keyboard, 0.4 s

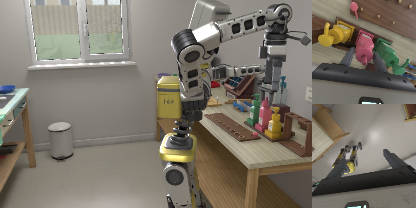R 368 204 920, 0 100 0, -18 0 -98, 110. L 658 498 1688, 0 100 0, -36 0 93, 54. Base. Camera 1534, 0 28 96, 100 1 0

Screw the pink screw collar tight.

L> e14 x13
